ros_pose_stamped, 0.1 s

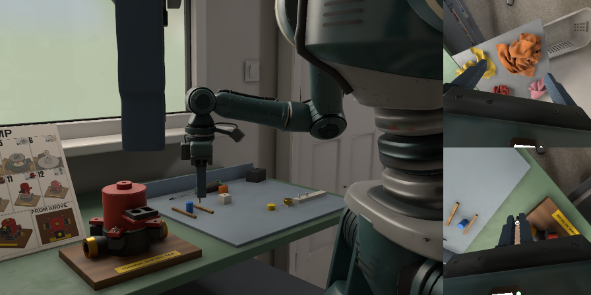R 261 -409 121, 0 -1 -100, 4 100 -1, 10. L 345 282 365, 0 0 -100, 0 100 0, 110. Base. Camera 333 563 393, -12 -98 -17, -99 12 0
right_pose: {position: {x: 0.2608, y: -0.4091, z: 0.1213}, orientation: {x: -0.018, y: -1.000, z: 0.003, w: 0.001}}
right_gripper: {position: 0.0100}
left_pose: {position: {x: 0.3452, y: 0.2822, z: 0.3652}, orientation: {x: 0.000, y: 1.000, z: 0.000, w: 0.000}}
left_gripper: {position: 0.1100}
base: {forward: 0.0000, left: 0.0000, turn_left: 0.000}

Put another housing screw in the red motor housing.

right_pose: {position: {x: 0.3035, y: -0.3769, z: 0.1223}, orientation: {x: 0.035, y: -0.999, z: -0.003, w: -0.001}}
right_gripper: {position: 0.0078}
left_pose: {position: {x: 0.3452, y: 0.2823, z: 0.3648}, orientation: {x: 0.000, y: 1.000, z: 0.000, w: 0.000}}
base: {forward: -0.0001, left: -0.0002, turn_left: 0.000}
